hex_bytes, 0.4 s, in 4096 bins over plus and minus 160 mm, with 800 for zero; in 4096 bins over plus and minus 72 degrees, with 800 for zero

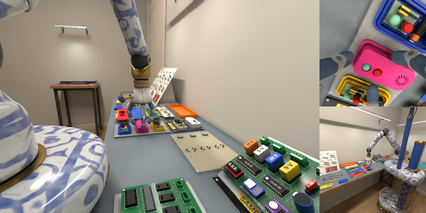R -70 224 568, 0 100 1, -23 -1 97, 56, tips 0 -36 146, 31 18 146, -32 18 146. Base. Camera 265, 0 26 97, 100 -2 0

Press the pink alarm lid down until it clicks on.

8008367828007FF834A7D80082D8007C77E78008327EB801800800800
